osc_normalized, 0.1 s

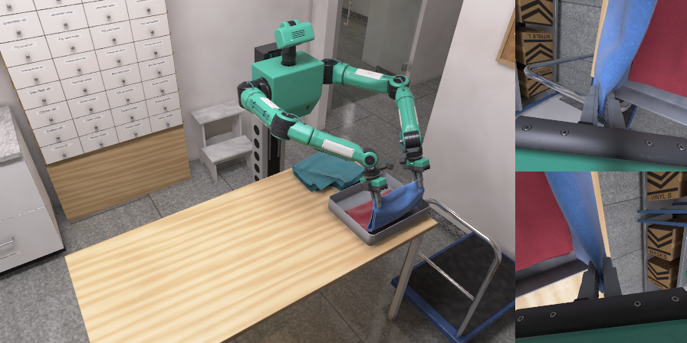R 837 -80 182, 45 0 -89, 89 -1 45, 7. L 838 174 179, 44 0 -90, -90 1 -44, 9. Base. Camera 1662 -1172 1369, -67 41 -62, 53 85 -1

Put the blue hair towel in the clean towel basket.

[-0.041, 0.002, -0.048, 0.000, 0.000, 0.000, 1.00, -0.041, -0.001, -0.048, 0.004, -0.006, -0.001, 0.90, 0.000, 0.000, 0.000]
